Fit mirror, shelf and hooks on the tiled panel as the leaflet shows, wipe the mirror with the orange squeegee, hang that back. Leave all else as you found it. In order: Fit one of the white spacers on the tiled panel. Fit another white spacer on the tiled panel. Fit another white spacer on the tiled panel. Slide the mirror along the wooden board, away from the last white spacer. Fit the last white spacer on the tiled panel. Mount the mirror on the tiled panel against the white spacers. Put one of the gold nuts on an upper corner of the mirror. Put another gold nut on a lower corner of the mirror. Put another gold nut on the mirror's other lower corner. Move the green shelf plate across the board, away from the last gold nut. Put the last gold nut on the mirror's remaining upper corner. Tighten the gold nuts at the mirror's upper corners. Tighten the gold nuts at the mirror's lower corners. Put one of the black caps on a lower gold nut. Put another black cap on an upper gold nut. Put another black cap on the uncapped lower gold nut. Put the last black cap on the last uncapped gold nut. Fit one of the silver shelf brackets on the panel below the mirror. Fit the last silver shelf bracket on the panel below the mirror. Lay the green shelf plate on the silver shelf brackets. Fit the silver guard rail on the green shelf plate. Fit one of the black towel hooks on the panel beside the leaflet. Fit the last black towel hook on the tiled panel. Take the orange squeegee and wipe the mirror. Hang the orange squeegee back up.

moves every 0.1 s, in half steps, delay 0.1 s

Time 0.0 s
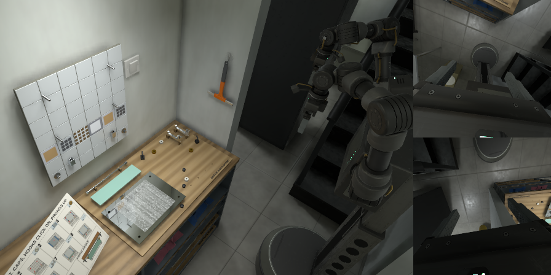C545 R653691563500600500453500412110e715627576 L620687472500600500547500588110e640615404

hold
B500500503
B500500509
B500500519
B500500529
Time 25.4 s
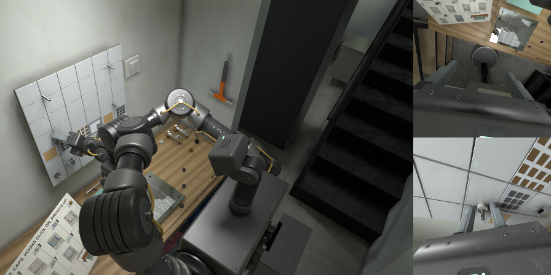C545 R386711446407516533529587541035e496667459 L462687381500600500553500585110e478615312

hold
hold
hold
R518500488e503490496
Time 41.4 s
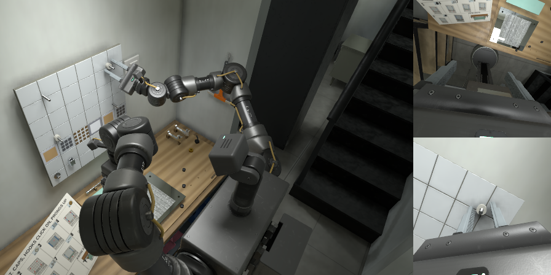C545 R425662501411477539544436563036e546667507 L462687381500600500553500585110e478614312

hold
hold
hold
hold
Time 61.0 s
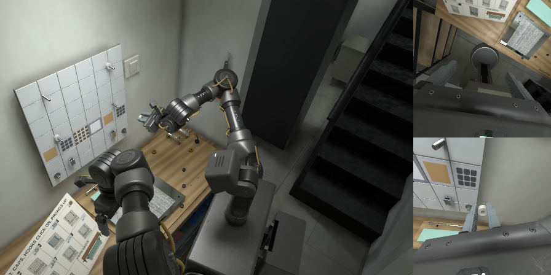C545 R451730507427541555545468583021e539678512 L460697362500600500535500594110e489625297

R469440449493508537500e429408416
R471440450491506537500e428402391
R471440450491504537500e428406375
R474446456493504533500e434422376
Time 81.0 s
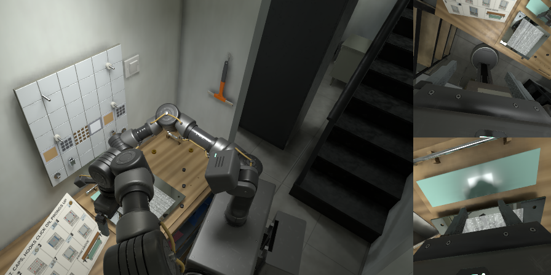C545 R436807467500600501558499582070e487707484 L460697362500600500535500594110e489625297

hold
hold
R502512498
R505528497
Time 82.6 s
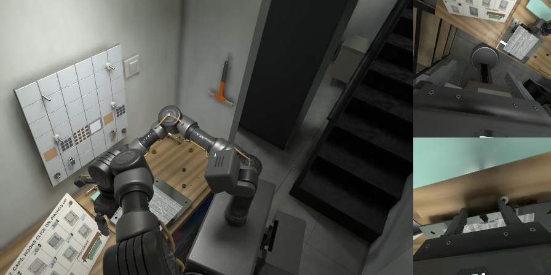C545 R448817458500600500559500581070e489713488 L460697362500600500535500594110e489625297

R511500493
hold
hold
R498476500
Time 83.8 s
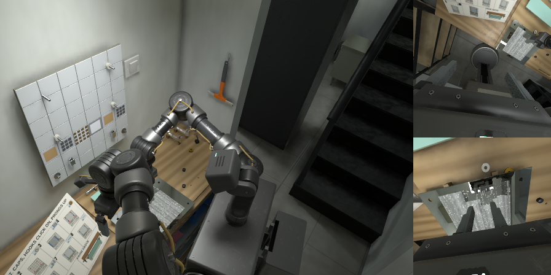C545 R466798454504600497558500582037e498699495 L460697361500600500535500594110e489624297

R457542565
R445544559499500496500
R451536550498500498500e482520485
R463526535
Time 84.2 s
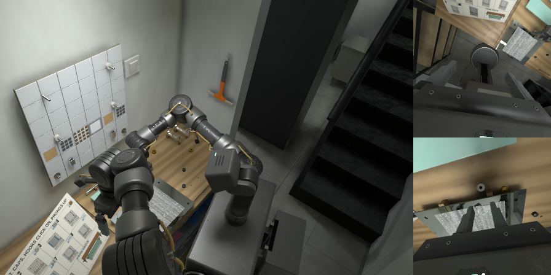C545 R458806466508599494558500581037e499705497 L460697362500600500535500594110e489624297

R474516525500500500500
R486508512
R493504505
hold
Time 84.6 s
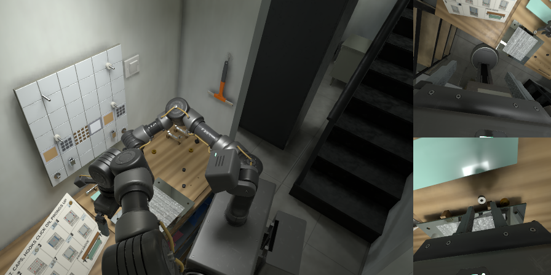C545 R453809470509599493558500581037e496707495 L460697362500600500535500594110e489624297

hold
hold
R500524500
R500548500
R500562500
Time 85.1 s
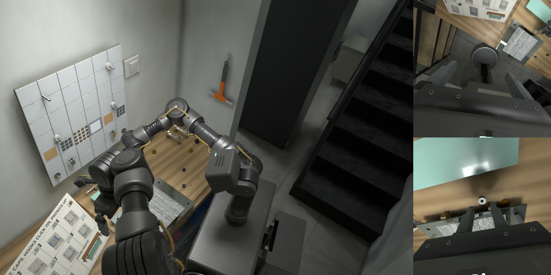C545 R453810470509599493558500581037e495708494 L460697362500600500535500594110e489624297

R498556500502500502500
R500536498
hold
hold
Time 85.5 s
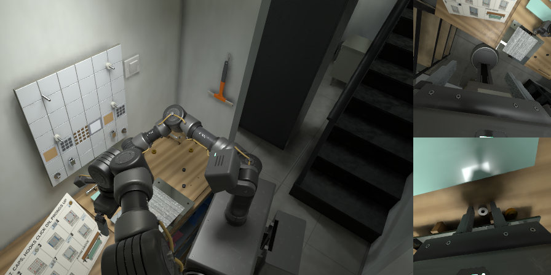C545 R453821470508599494558500581037e494716493 L460697362500600500535500594110e489624297

R500500500500500500475
hold
hold
hold
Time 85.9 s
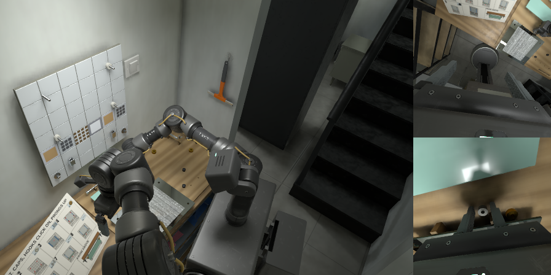C545 R453821470508599494558500581027e494716493 L460697362500600500535500594110e489624297

hold
hold
hold
hold
R498470502
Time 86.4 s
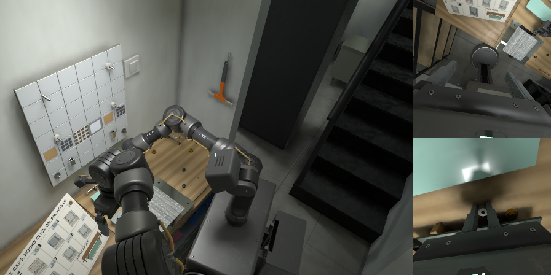C545 R453821470508599494558500581020e494716493 L460697362500600500535500594110e489624297

R495440503
R490408503
R486392498502502502500e510424501
R475384489508506513500
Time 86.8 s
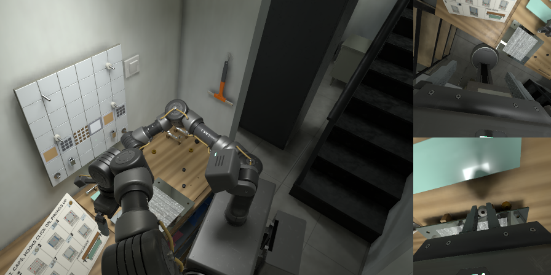C545 R451808471507600494558500581020e495709494 L460697362500600500535500594110e489624297

R466388481517512525500
R459388474518514531500
R457388472518514533500
R457390472518514533500e506424475
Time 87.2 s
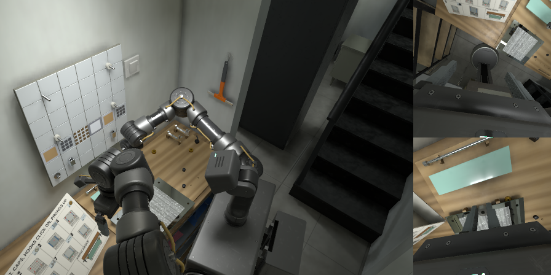C545 R445785467490599505564503577020e498693494 L460697362500600500535500594110e489625297

R455388472518514533500
R457388472516514532500
R457388472515514534500
R457388472515514536500e503424448
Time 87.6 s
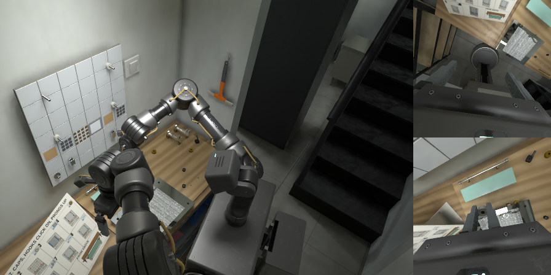C545 R436762461468593518570510570020e499678488 L460697362500600500535500594110e489625297

R457388472513514536500e508414439
R460384470513512536500e511422437
R460384470511512536500e513426433
R460384470511512536500e516426428
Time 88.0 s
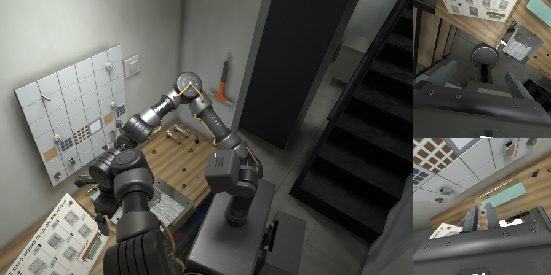C545 R427738455448580531573522565020e501663477 L460697362500600500535500594110e489625297

R459384472511512538500e514436429
R460384470511510538500e513450435
R460384470511510538500e516450429
R462384471509508538500e521448422
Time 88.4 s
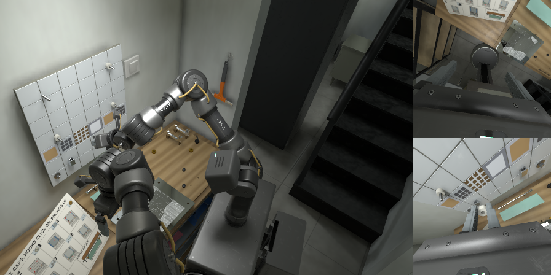C545 R419715449433562541570536561020e504650463 L460697362500600500535500594110e489625297

R462382471509508540500e520456428
R462382471509506540500e513472437
R462382469509506540500e508480441
R464382471509506540500e506484442
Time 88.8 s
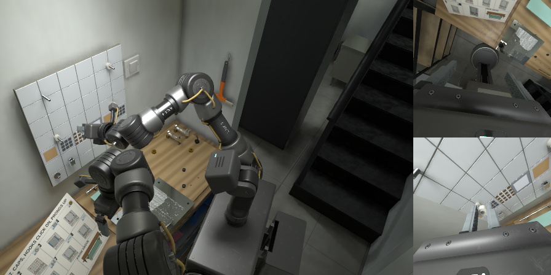C545 R411690443421539548562550560020e507641448 L460697362500600500535500594110e489625297

R466384471509504540500e503488446
R469398474507502535500e500492454
R475416476506502529500
R484442486503500521500
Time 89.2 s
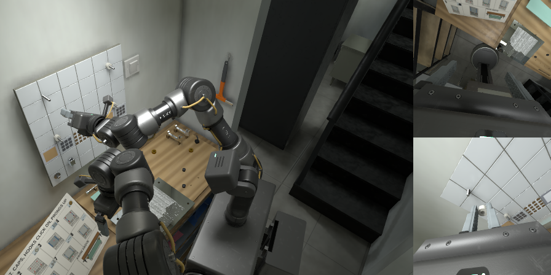C545 R404668437416515552549561562020e508638437 L460697362500600500535500594110e489625297

R491466493502500512500
R496486497501500506500
R498496500
hold
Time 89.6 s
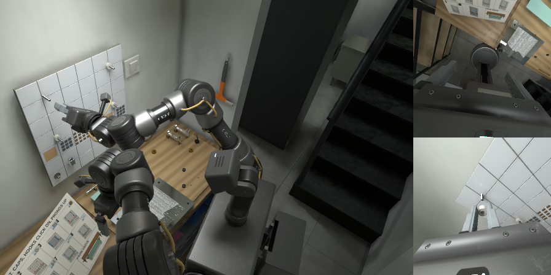C545 R402662436415508552544564563020e507638434 L460697362500600500535500594110e489625297

R500500500
hold
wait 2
R488500511
R475498519
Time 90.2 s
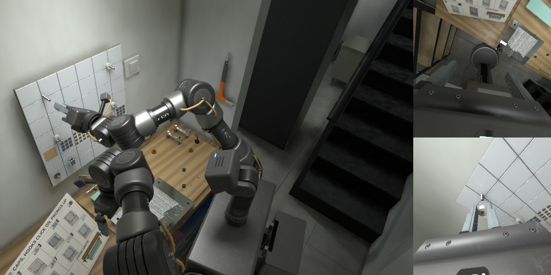C545 R402662436415508552544564563020e507638434 L460697362500600500535500594110e489625297

R471500522
R473500521
R479500517
R484498512
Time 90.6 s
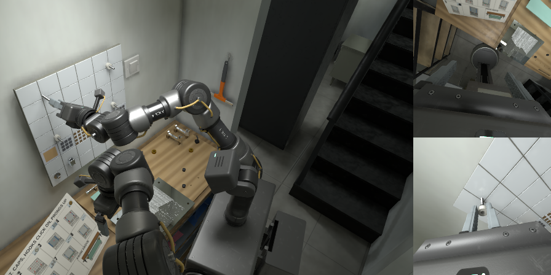C545 R396662440415508552544564562020e505640436 L460697362500600500535500594110e489625297

R491500507
R494500503
R494500503
R491500505
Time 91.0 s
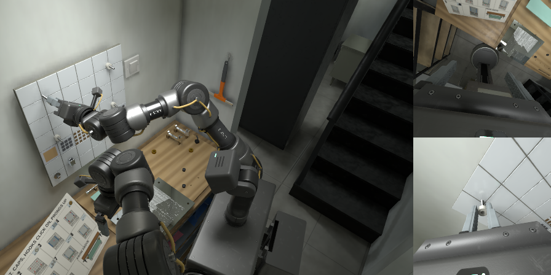C545 R394662442415508552544564563020e503642437 L460697362500600500535500594110e489625297

R491500507
R493500507
hold
hold
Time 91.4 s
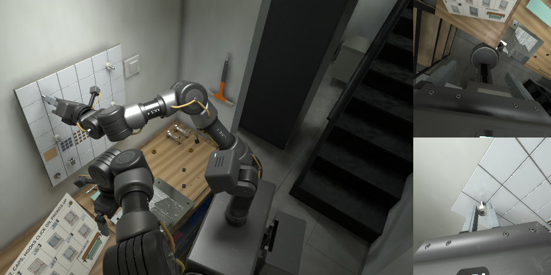C545 R392662443415508552544564563020e502642437 L460697362500600500535500594110e489625297

hold
R480498511
R464498523
R464500525e478522515
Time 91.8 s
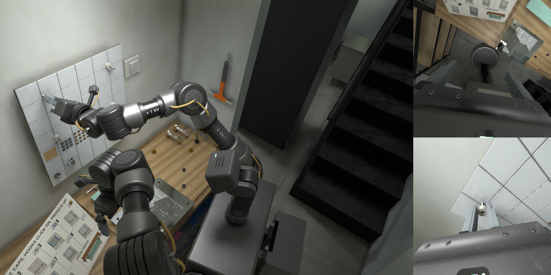C545 R390661444415508552544564562020e502643438 L460697362500600500535500594110e489625297

R477500517e486516516
R491500509
R498498502500500500515
R498500502500500500514
